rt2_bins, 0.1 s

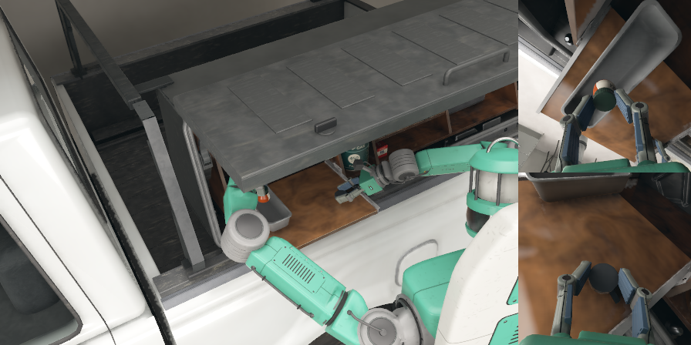R 554 157 16, 38 72 -58, 88 -47 0, 40. L 576 397 97, 0 0 -100, 90 -44 0, 31. Base. Camera -637 643 1128, 77 -15 -62, -27 -96 -9

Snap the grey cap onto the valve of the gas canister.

0 128 127 130 128 128 127 188 128 128 128 128 128 130 255 128 128 128
